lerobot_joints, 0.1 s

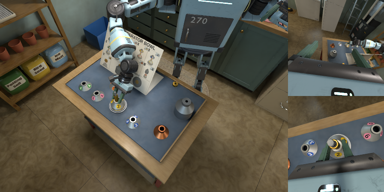R joints 95 55 -111 87 -130 55 82, 576 -440 88, 50 -29 -82, -49 -87 0, 36. L joints 82 54 -26 125 -93 74 30, 421 184 521, 64 -66 -39, -67 -73 13, 110. Torso joints 514. Base. Camera 1064 -186 903, -55 -11 -83, -19 98 0
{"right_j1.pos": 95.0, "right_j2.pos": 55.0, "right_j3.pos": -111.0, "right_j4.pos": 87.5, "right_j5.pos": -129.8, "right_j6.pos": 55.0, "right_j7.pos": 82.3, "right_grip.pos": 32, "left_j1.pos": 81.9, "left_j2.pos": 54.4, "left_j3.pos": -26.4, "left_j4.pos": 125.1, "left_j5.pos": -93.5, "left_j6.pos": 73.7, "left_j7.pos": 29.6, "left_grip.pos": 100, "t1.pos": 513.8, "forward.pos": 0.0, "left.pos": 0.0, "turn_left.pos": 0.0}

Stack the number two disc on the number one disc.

{"right_j1.pos": 95.0, "right_j2.pos": 55.1, "right_j3.pos": -111.0, "right_j4.pos": 87.2, "right_j5.pos": -128.9, "right_j6.pos": 54.9, "right_j7.pos": 81.5, "right_grip.pos": 50, "left_j1.pos": 82.1, "left_j2.pos": 54.3, "left_j3.pos": -26.4, "left_j4.pos": 125.1, "left_j5.pos": -93.5, "left_j6.pos": 73.8, "left_j7.pos": 29.7, "left_grip.pos": 100, "t1.pos": 513.4, "forward.pos": -0.2, "left.pos": -0.1, "turn_left.pos": 0.0}
